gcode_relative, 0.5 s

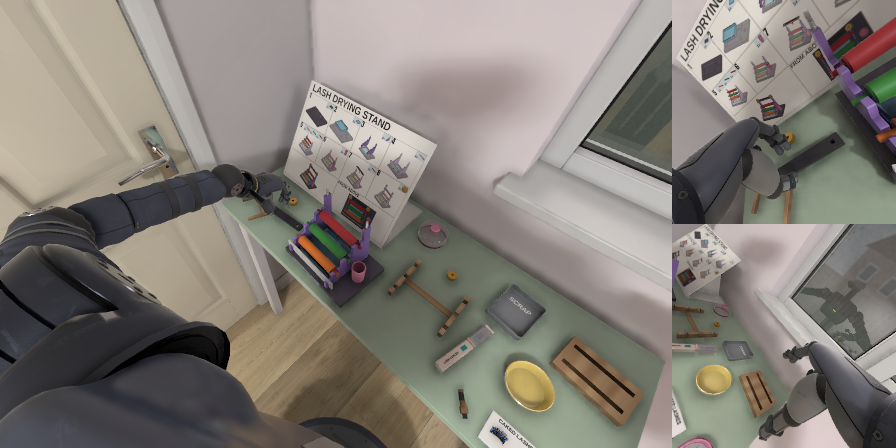R 378 -329 228, 32 12 -94, 88 32 34, 96, tips 15 -12 123, 24 105 125, 7 107 126, -10 40 65, -21 39 60. L 518 503 45, 8 9 -99, -99 8 -7, 33, tips 15 -23 124, 24 -71 125, 7 -71 125, -10 -40 66, -22 -39 60. Base. Head 33 51. Camera 113 41 703, 52 34 -78, 54 -84 0

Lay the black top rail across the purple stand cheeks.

T2 G91 G1 X0.0 Y-0.3 Z-24.0 A-0.3 B0.5 C-0.5 S32.7
